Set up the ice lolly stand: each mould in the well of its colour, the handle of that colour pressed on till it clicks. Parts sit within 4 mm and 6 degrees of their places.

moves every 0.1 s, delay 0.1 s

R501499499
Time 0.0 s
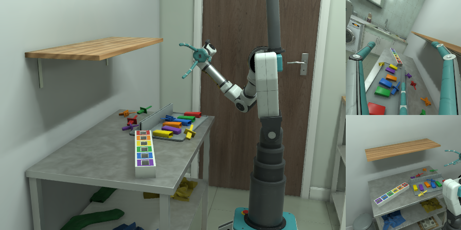C515 R520566748463507407408508537175t500404700i583548700m417548700e600628790

B497502500
B491508500
B482517500
B473526500
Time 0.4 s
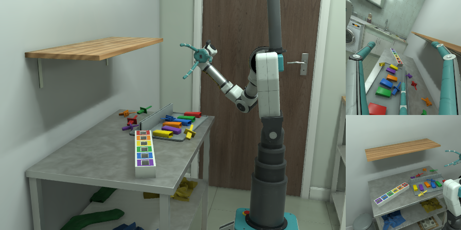C515 R521566747463506407408508537175t500404700i583548700m417548700e602628788

R501497493 B464534501
B458539501
B454542500
B453543500
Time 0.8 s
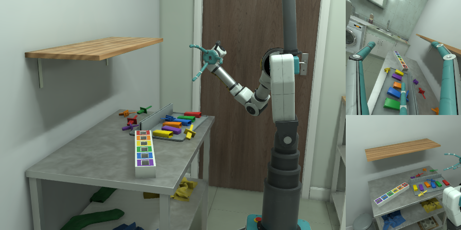C515 R534566727463507407407508537175t500404700i583548700m417548700e612628772

B452543500
B454542500
B457539500
B463534501
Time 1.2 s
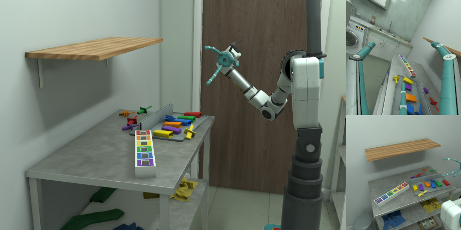C515 R548566707463507407408508537175t500404700i583548700m417548700e628628750

B469528501
B478520500
B487511500
hold
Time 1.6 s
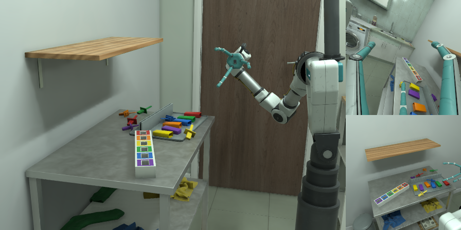C515 R560565691463507407407508537175t500404700i583548700m417548700e639628735

hold
hold
hold
hold
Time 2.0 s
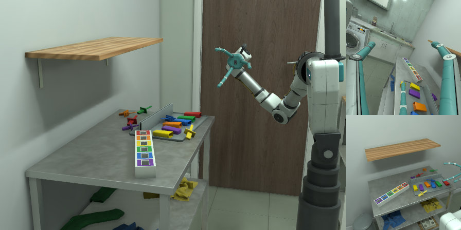C515 R560566693463506407407508537175t500404700i583548700m417548700e640628734

hold
hold
hold
hold
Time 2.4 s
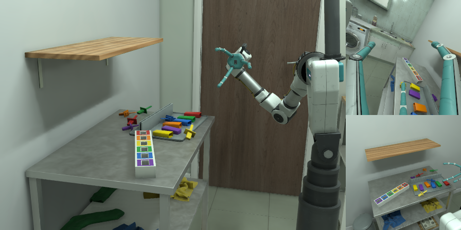C515 R560566692463507407407508537175t500404700i583548700m417548700e640628734

hold
R498501499498501493500t500504500i496498500m504498500
R494503499495502485500t500510500i491495500m509495500
R488506500491503475500t500512500i490494500m510494500
R483508499488504467500t500511500i491495500m509495500
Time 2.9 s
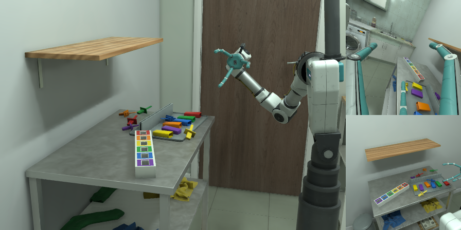C515 R559566692463507407409517538163t500412700i576544700m424544700e640627735

R476511498484506460500t500511500i491495500m509495500
R470513496481509454500t500511500i491495500m509495500
R465516495478511451500t500511500i491495500m509495500
R462517494476513450500t500511500i491494500m509494500
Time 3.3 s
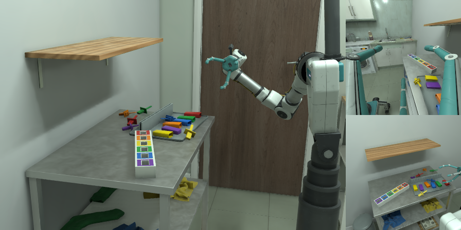C515 R551570692461508408428559536134t500427700i564537700m436537700e644623739

R460518493475515450500t500511500i491494500m510494500
R458519492474516452500t500511500i490494500m510494500e512485511
R458520493473518454500t500511500i490495500m510495500
R457520494471519456500t500511500i490495500m510495500
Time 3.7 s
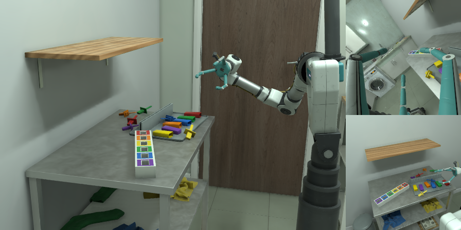C515 R539575690453508412468592525108t500441700i553530700m447530700e647619742

R458519496470520458500t500512500i490494500m510494500
R459518497469521460500t500512500i490494500m510494500
R461516500468522463500t500512500i490494500m510494500
R462514502468524465500t500505500i491495500m504497500
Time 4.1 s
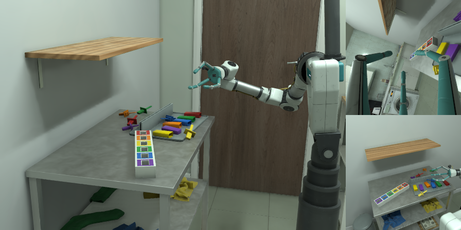C515 R523582690437507422521597491074t500458700i538522700m462522700e650615745

R464513506467524467500t500504500i495497500m505497500
R466512508466525469500t500504499i496498499m505497499
R468511512466526472500t500512497i489493497m514492497
R470510514466526474500t500502500i497498500m503499500
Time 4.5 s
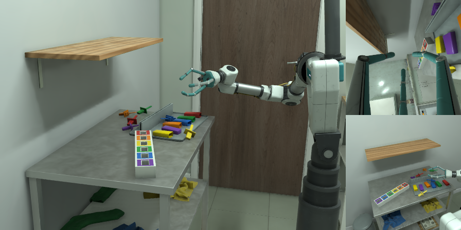C515 R510587693422507438546574451057t500466699i530518699m469517699e652608749

R474509515468525476500t500496501i503502501m497502501
R478509516471523479500
R484507515476520483500
R489505513481516488500t500499500
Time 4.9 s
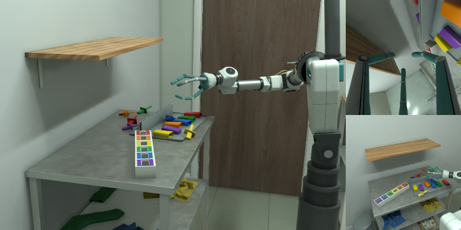C515 R501591699410512457544541420058t500465699i531518699m470518699e651592757

R492504511486513491500
R494504509488511492500
R494504509488512491500
R494506511486513490500e493480503
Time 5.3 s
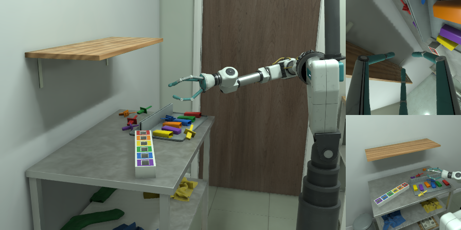C515 R498592703407515468535522409058t500464699i531518699m469518699e648576762

R493510517483518486500e494488502
R494516522479522483500e493494501
R496521527477526479500
R501526530477528477500
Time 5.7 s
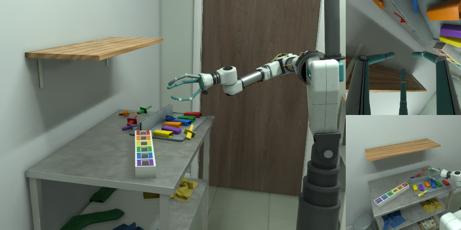C515 R495595710404523482519500402058t500464699i531518699m469518699e646570762

R507529532479528475500
R513530534481528474500
R520530536484528473500
R527529538486527473500
